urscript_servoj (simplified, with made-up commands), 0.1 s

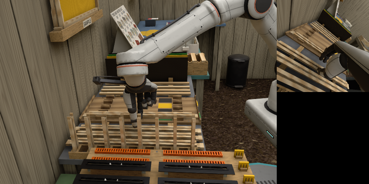R joints -15 39 76 -65 102 93, 674 36 54, 0 0 -100, -19 -98 0, 34, tips 22 39 177, 34 94 178, 9 94 178, -14 57 93, -30 55 85. Torso joints 402. Base. Camera 703 847 537, -5 -91 -42, -100 8 -5
servoj([-0.2685, 0.6756, 1.3282, -1.1269, 1.7862, 1.6296])
rq_move(191)
set_thumb([0.022, 0.039, 0.177])
set_index([0.034, 0.094, 0.178])
set_middle([0.009, 0.094, 0.178])
set_ring([-0.014, 0.057, 0.093])
set_little([-0.030, 0.055, 0.085])
set_torso([0.402])
set_base([0.000, 0.000, 0.0000])

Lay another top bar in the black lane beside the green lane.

servoj([-0.2660, 0.6857, 1.3366, -1.1167, 1.7628, 1.6484])
rq_move(192)
set_middle([0.009, 0.095, 0.178])
